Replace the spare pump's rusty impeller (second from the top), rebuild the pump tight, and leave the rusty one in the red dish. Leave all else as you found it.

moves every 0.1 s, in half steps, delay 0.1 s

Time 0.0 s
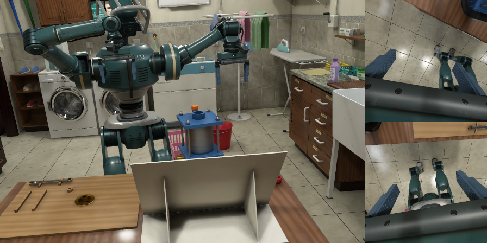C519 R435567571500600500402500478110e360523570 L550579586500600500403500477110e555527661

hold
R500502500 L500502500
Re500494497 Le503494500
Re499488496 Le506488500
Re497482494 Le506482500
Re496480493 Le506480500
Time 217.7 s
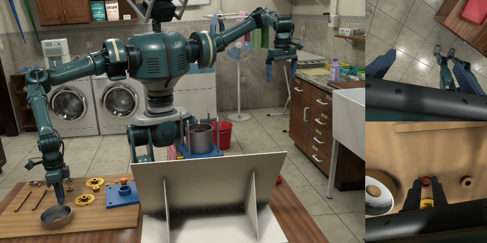C519 R381659506500600500478500598021e358560562 L601579588500600500408499461110e597518663

R500508500
hold
R500502500
hold
R500502500499500499515
hold
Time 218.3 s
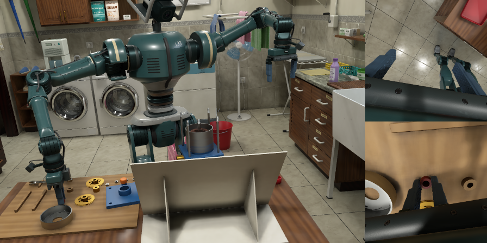C519 R381660506500600500479499598021e359561562 L601579588500600500408499461110e597518663

R500500500500500500500
hold
R503496500
R504476501
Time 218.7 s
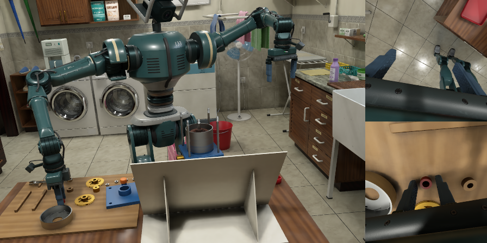C519 R381660506500600500479500598036e359561562 L601579588500600500408499461110e597518663

R510452502
R534438506
R561430511
R576430513
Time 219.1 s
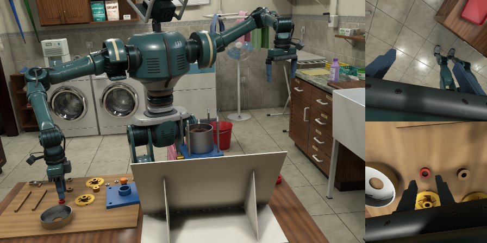C519 R385652507500600500479500598036e357558564 L601579588500600500408500461110e597518663

R579430513
R579432513e509488483
R580432514
R580432514
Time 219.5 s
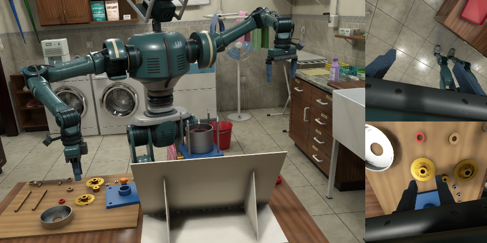C519 R402637509500600500479500598036e357556563 L601579588500600500408500461110e597518663

R580432514501498501500
R582432513
R582432513
R580432514
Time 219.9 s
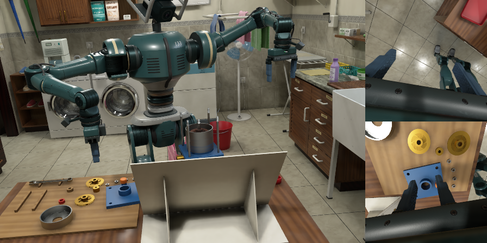C519 R420622512500600500478500598036e362555557 L601579588500600500408500461110e597518663

R580432514
R582432513
R582432516
R582432516
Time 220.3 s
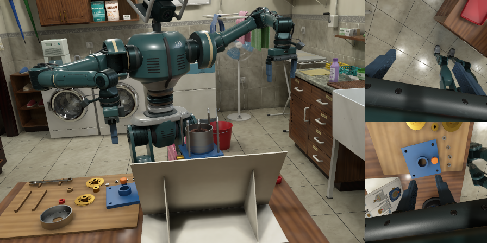C519 R438607515500600500478500598036e371554548 L601579588500600500408500461110e597518663

R583434514
R586440514e570472457 Le500500500
R589448514
R596460516
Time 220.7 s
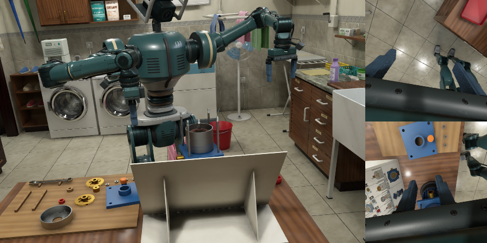C519 R456592518500600500479500598036e385549538 L601579588500600500408500461110e597518663

R602474516
R604488516
R606498518
R606504518
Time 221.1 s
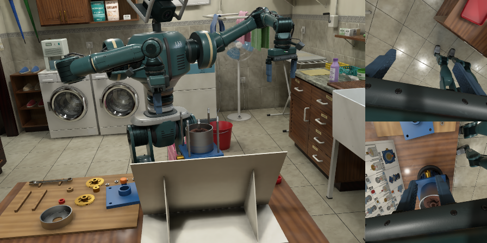C519 R478586521499600500479499598036e405546531 L601579588500600500408500461110e597518663

R603506517
R599506516500500497500
R586506514
R561510511
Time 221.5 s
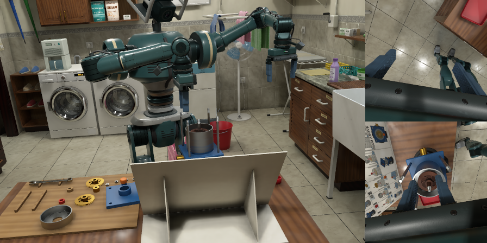C519 R500587525499600500479500598036e427545529 L601579588500600500408500461110e597518663

R539514506
R518510502
hold
hold
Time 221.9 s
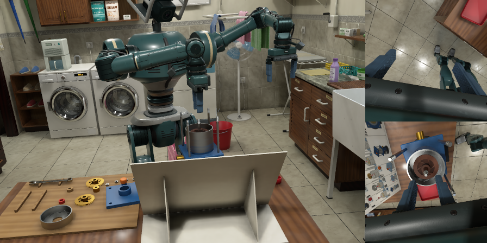C519 R510589527500600500479500598036e436545531 L601579588500600500408500461110e597518663

R497518500
R500538500
R500554500
R501558499
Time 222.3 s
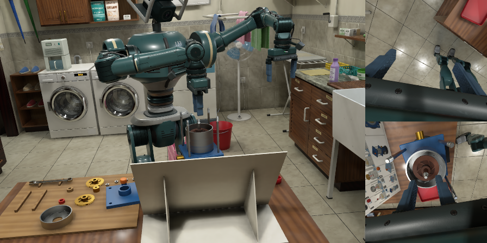C519 R510593527500600500479500598036e436548531 L601579588500600500408499461110e597518663

R499556499
R500550500
R500538500
R500524500
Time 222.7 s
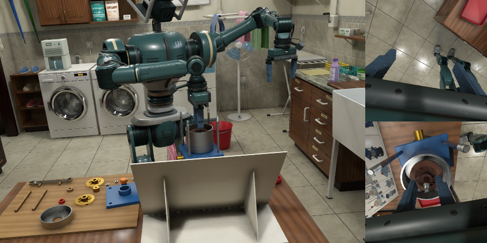C519 R510605526500600500478500598036e435553530 L601579588500600500408499461110e597518663

R500510500
R500502500
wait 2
R500500500500500500464
hold
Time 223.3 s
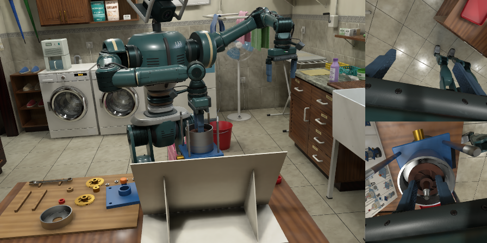C519 R510608526500600500478500598036e435555531 L601579588500600500408499461110e597518663

hold
hold
hold
hold
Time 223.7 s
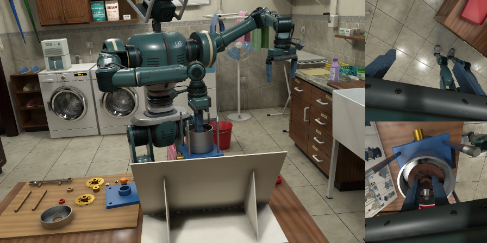C519 R510608526500600500478500598023e435555531 L601579588500600500408499461110e597518663

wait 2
R500480500
R500456500
R496432499
R485420495
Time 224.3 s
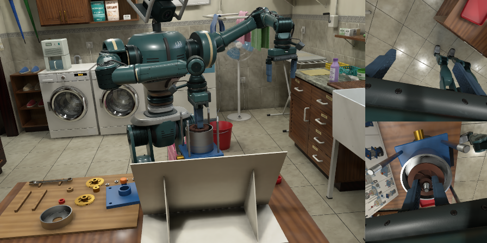C519 R510602526500600500478500598023e435553530 L601579588500600500408499461110e597518663

R462418489
R438428485
R424450482
R417468480
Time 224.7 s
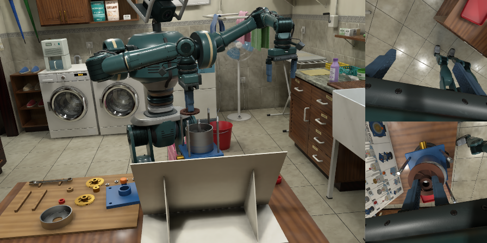C519 R501586524501600500479500598023e429545530 L601579588500600500408499461110e597518663

R416478479
R423484480e426480507
R441488485e445472509
R461492491e463482508
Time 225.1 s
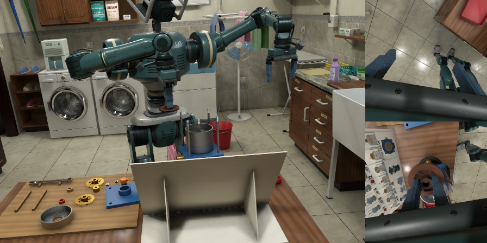C519 R483582520501600500479500598023e412542530 L601579588500600500408499461110e597518663

R482496495
hold
hold
R500500500
hold
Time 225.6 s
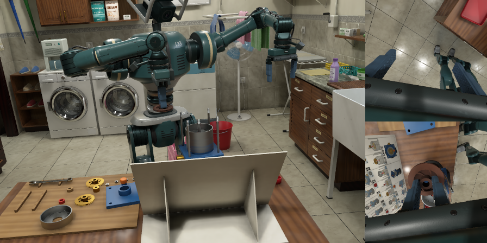C519 R480581519500600501479500598023e407540531 L601579588500600500408499461110e597518663

B500502499
B501506497
B501510495
B501514493
B502518490
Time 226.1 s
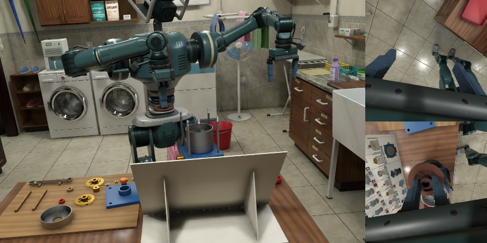C519 R481581519500600501480500598023e408540532 L602579588500600500407500462110e599518663

B503522488
B503526487
B503529486
B503531484
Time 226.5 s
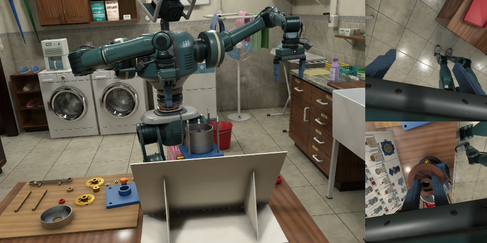C519 R485581522500600501483500599023e414540537 L610579586500600500406500465110e609518661

B503533482
B504534482
B504536481
B504538480
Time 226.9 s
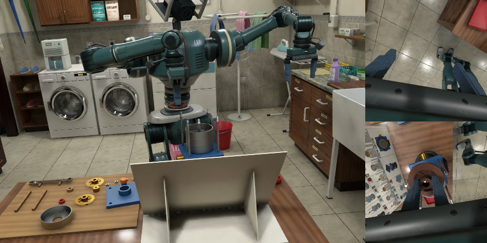C519 R493581525500600500488500599023e422540544 L620579583500600500405500470110e623518658

B504538480
B505538480
B505538480
B504536481
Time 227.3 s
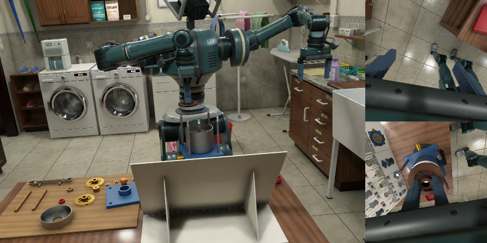C519 R502581528500600500494500600023e432540551 L633579578500600500403500476110e640518653

B504535482
B504533483
B503531484
B503528485
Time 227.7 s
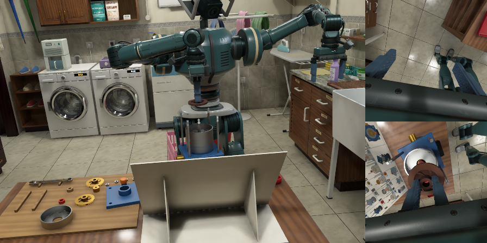C519 R511581531500600500500500600023e442540558 L644579573499600500402499481110e655518647

B503525487
B502522489
B501518491
B501514492
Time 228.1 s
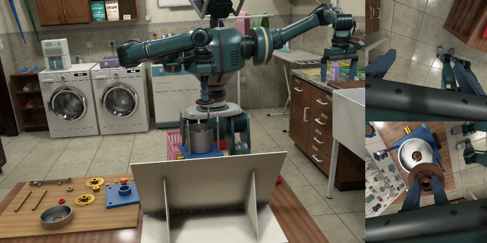C519 R517581532500600500504500600023e450540562 L652579569499600500401499485110e666518643

B501511494
B501507497
hold
B501502498
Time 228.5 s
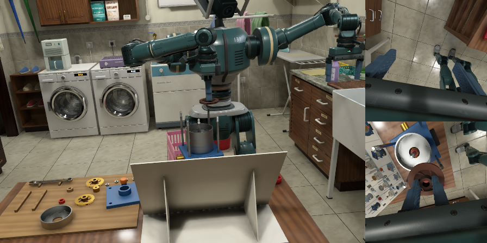C519 R520581533500600500505500600023e453540564 L656579567499600500401499487110e671518641

B501505496
B502510495
B503515493
B504519491
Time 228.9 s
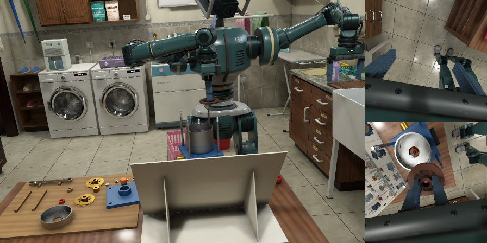C519 R521581533501600500506500600023e455540564 L656579566500600500401500488110e673518639

B504522489
B505525487
B505527486
B506530485
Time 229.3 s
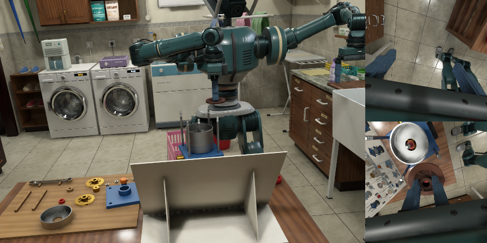C519 R527581533501600500510500600023e461540567 L663579562500600500400500491110e682518634

B507533483
B507534482
B508536481
B508537481
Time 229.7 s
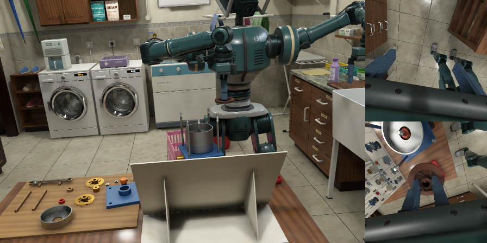C519 R535581533501600500515500599023e471540570 L673579554500600500400500496110e695518626

B508538481
B508538481
B508538481
B507537481
